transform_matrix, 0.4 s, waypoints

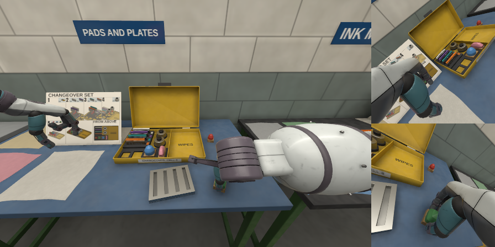R 571 -132 884, 1 0 -100, 93 -37 0, 37, tips 21 27 153, 30 84 155, 6 84 155. L 652 470 1026, 1 0 -100, -94 35 -1, 39, tips 21 -17 153, 21 -99 155, 8 -54 93. Base. Camera 257 0 1302, 88 0 -48, 0 -100 0
right matrix: 0.368 0.930 0.005 0.571 0.930 -0.368 0.003 -0.132 0.005 0.004 -1.000 0.884; gripper: 0.037; thumb: 0.021 0.027 0.153; index: 0.030 0.084 0.155; middle: 0.006 0.084 0.155
left matrix: -0.348 -0.937 0.012 0.652 -0.937 0.348 0.001 0.470 -0.005 -0.011 -1.000 1.026; gripper: 0.039; thumb: 0.021 -0.017 0.153; index: 0.021 -0.099 0.155; middle: 0.008 -0.054 0.093
base: 0.000 0.000 0.000

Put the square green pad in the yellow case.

right matrix: 0.368 0.930 0.005 0.571 0.930 -0.368 0.003 -0.132 0.004 0.003 -1.000 0.884; gripper: 0.020; thumb: 0.022 0.041 0.151; index: 0.030 0.076 0.153; middle: 0.006 0.082 0.154
left gripper: 0.040; middle: 0.008 -0.055 0.092
